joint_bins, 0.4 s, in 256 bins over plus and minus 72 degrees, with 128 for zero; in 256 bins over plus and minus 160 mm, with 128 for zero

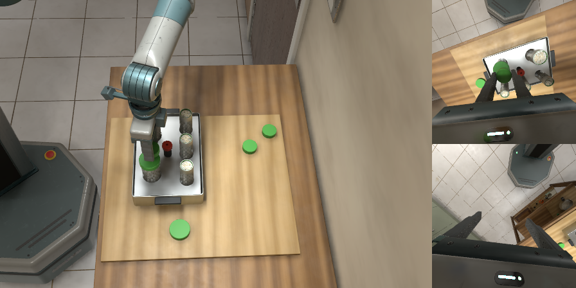R joints 111 58 -88 129 -69 98 -108, 440 -280 321, 0 0 -100, 0 100 0, 128. L joints 98 52 -99 112 -87 85 -81, 563 286 186, 1 0 -100, -64 76 0, 42. Torso joints 739. Base. Camera 1124 -74 1252, -37 39 -85, 68 73 4

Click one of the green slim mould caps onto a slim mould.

128 128 128 128 128 128 128 255 128 138 127 119 127 128 108 64 129 128 128 128
